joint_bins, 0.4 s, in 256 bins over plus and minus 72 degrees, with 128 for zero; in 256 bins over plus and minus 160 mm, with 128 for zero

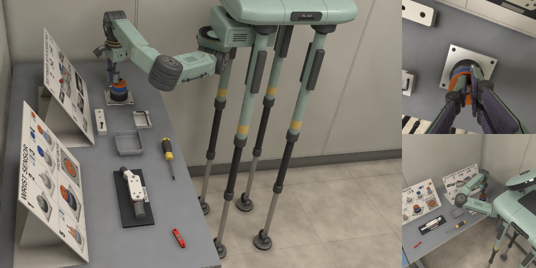R joints -51 102 76 125 72 94 -94, 592 -90 100, 0 0 -100, 30 -95 0, 5. Torso joints 588. Base. Camera 815 1571 1075, -28 -76 -59, -96 27 11

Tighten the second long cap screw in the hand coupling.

129 123 126 127 130 133 216 15 127 128 128 128
